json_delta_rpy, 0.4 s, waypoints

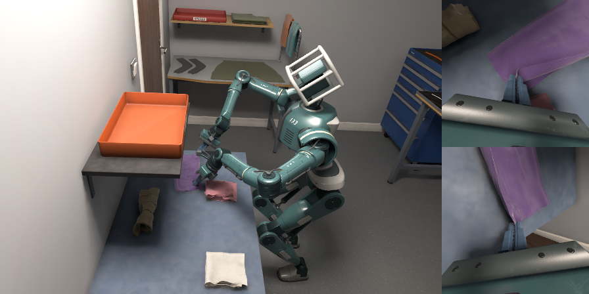R 555 -84 28, 56 9 -82, 83 -7 56, 2. L 558 173 29, 53 -7 -84, -55 -79 -28, 3. Base. Camera 528 1342 1028, -5 -83 -56, -100 2 6

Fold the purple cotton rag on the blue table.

{"right": {"position": {"x": 0.3, "y": -0.1, "z": 0.3}, "rotation": {"roll": 0.0, "pitch": -0.1, "yaw": 0.0}, "grip": 0.22}, "left": {"position": {"x": 0.1, "y": 0.0, "z": -0.3}, "grip": 0.22}, "base": {"forward": 0.2, "left": 0.1, "turn_left": 0.0}}
